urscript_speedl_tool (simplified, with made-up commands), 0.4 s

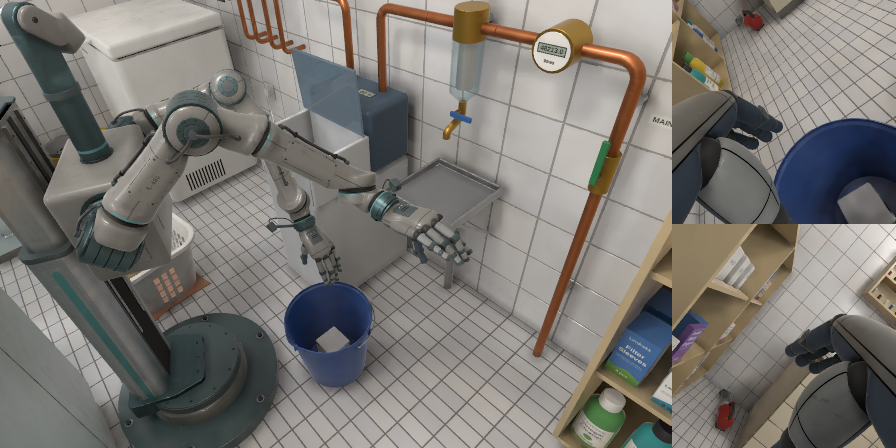R 150 621 598, 45 80 -41, 60 -60 -53, 93, tips 15 -10 122, 21 103 119, 4 105 123, -13 105 119, -28 102 98. L -147 920 856, -7 100 -3, -64 -2 77, 93, tips 15 10 122, 21 -103 119, 4 -105 123, -13 -106 119, -28 -101 98. Camera 1366, -6 65 75, 100 10 0

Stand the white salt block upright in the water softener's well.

right: speedl(in_tool([0.001, -0.053, 0.069, 0.00, 0.00, 0.00]), a=5)
right: rq_move(0)
right: set_thumb([0.000, 0.000, 0.000])
right: set_index([0.000, 0.000, 0.000])
right: set_middle([0.000, 0.000, 0.000])
right: set_ring([0.000, 0.000, 0.000])
right: set_little([0.000, 0.000, 0.000])
left: speedl(in_tool([-0.006, -0.002, 0.088, 0.00, 0.00, 0.00]), a=5)
left: rq_move(0)
left: set_thumb([0.000, 0.000, 0.000])
left: set_index([0.000, 0.000, 0.000])
left: set_middle([0.000, 0.000, 0.000])
left: set_ring([0.000, 0.000, 0.000])
left: set_little([0.000, 0.000, 0.000])
